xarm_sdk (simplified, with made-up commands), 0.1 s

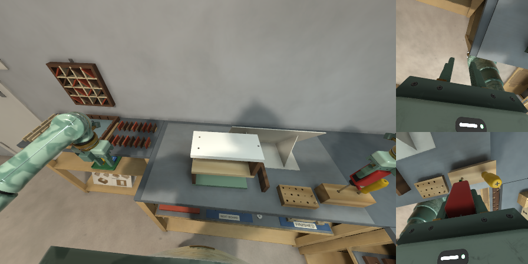R 414 -613 236, 2 1 -100, -3 -100 -1, 42. L 386 403 237, 1 0 -100, 0 -100 0, 36. Base. Head 5 46. Camera 106 6 734, 70 6 -72, 8 -100 0
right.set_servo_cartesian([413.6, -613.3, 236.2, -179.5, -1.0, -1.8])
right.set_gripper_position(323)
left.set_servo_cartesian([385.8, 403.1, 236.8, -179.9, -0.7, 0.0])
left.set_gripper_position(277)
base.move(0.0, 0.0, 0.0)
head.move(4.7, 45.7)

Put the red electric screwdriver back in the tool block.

right.set_servo_cartesian([413.5, -613.1, 237.5, -179.6, -1.0, -1.9])
right.set_gripper_position(247)
left.set_servo_cartesian([385.7, 403.5, 236.7, -179.9, -0.7, 0.0])
